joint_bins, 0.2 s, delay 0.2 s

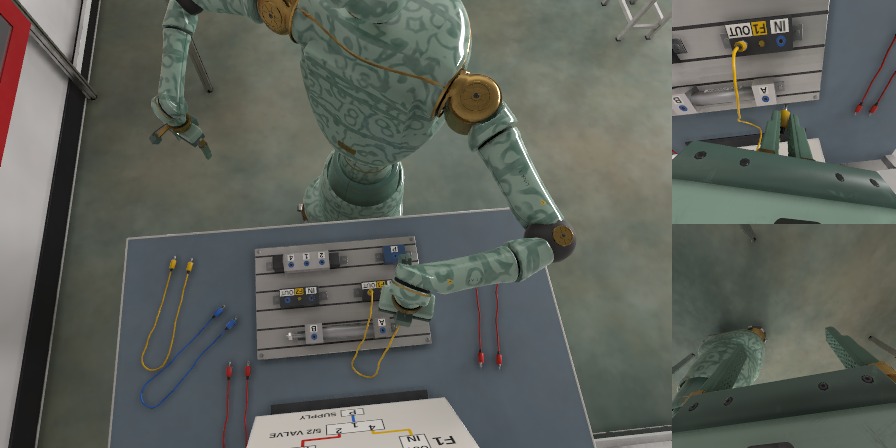R joints 17 75 -41 104 88 -77 47, 347 -452 775, 0 0 -100, 0 -100 0, 110. L joints 79 64 -75 109 108 -112 101, 470 364 958, 11 15 -98, -36 93 10, 12. Torso joints 330. Base. Camera 658 284 1904, -29 -17 -94, -56 83 2

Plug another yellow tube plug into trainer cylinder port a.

128 127 128 127 128 128 127 255 106 130 123 140 67 153 146 1 128 128 128 128
